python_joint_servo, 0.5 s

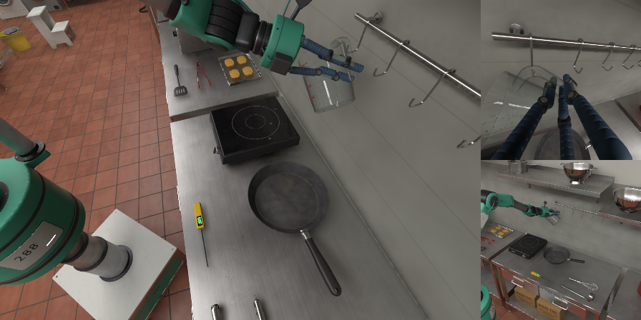R joints -48 27 17 82 -119 30 -103, 821 678 453, 89 33 -31, 44 -44 78, 17. Torso joints 252. Camera 839 183 739, -34 48 -81, 87 49 -7
arm.servo_j([-0.834, 0.468, 0.302, 1.438, -2.085, 0.529, -1.799])
arm.gripper.move(0.017)
torso.move(0.252)

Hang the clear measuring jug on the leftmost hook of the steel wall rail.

arm.servo_j([-0.831, 0.535, 0.283, 1.369, -2.069, 0.522, -1.821])
arm.gripper.move(0.000)
